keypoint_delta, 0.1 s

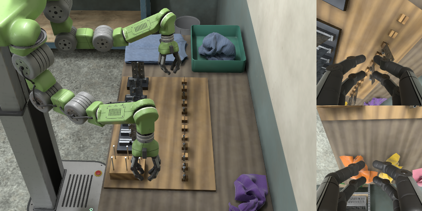R -62 1151 890, -1 97 -26, 100 0 -4, 13, tips 18 -15 146, 18 14 147, -18 15 147, -18 -14 147. L 40 1182 1537, 8 97 -24, 93 1 36, 14, tips 19 15 147, 18 -15 147, -18 -15 146, -18 15 147. Base. Camera 1369, -1 68 74, 100 2 0

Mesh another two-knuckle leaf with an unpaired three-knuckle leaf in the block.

R500500500505500499496500500t500501500i500500500m500499500r500500500 L552503509485499487489500505t500499501i500500500m500499500r500500500 B500500500
